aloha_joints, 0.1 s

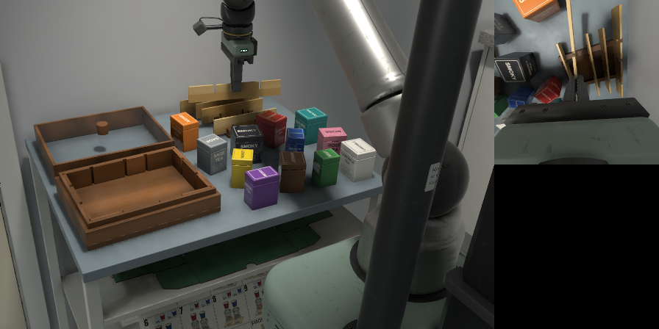R joints -1 46 -8 71 5 63 -85, 678 -42 115, 1 -1 -100, 98 -20 1, 3. Torso joints 476. Base. Camera -416 553 620, 75 -44 -50, -48 -88 4
[-0.015, 0.802, -0.133, 1.232, 0.095, 1.107, -1.490, 0.03, 0.476, 0.000, 0.000, 0.000]

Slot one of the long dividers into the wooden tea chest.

[-0.084, 0.775, -0.200, 1.284, 0.145, 1.092, -1.339, 0.00, 0.476, 0.000, 0.000, 0.000]
